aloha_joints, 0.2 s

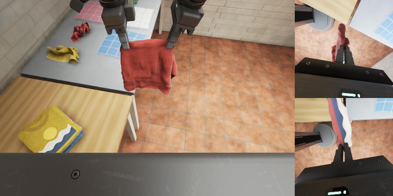R joints 125 20 -106 108 -60 30 -85, 479 -71 348, 0 24 -97, 100 0 0, 6. L joints 126 14 -106 104 -68 31 94, 479 67 346, 0 -10 -99, 100 0 0, 6. Torso joints 760. Base. Head 0 60. Camera 116 -1 638, 50 0 -87, 0 -100 0
[2.191, 0.242, -1.849, 1.822, -1.181, 0.548, 1.634, 0.05, 2.180, 0.350, -1.855, 1.887, -1.049, 0.516, -1.479, 0.06, 0.760, 0.000, 0.000, 0.000, 0.000, 1.052]

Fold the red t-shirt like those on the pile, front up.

[2.192, 0.246, -1.847, 1.828, -1.181, 0.547, 1.637, 0.04, 2.180, 0.346, -1.853, 1.887, -1.048, 0.517, -1.483, 0.05, 0.760, 0.000, 0.000, 0.109, -0.003, 1.051]
